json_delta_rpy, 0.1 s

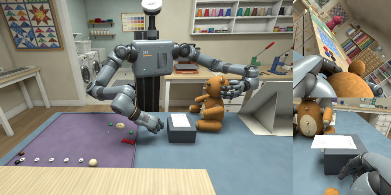R 509 -122 37, -39 32 -87, 64 77 0, 35, tips 17 11 123, 27 82 125, 6 44 75, -13 40 67. L 502 228 215, -38 -92 -1, -92 38 2, 96, tips 16 20 119, 28 -93 126, 6 -98 126, -17 -92 122. Base. Camera 1067 -293 469, -88 21 -42, 24 97 -2

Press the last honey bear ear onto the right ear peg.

{"right": {"position": {"x": -3.4, "y": 2.3, "z": -7.3}}, "left": {"grip": 0.87, "ring": {"ring_x": 0.0, "ring_y": -1.4, "ring_z": -0.2}}}
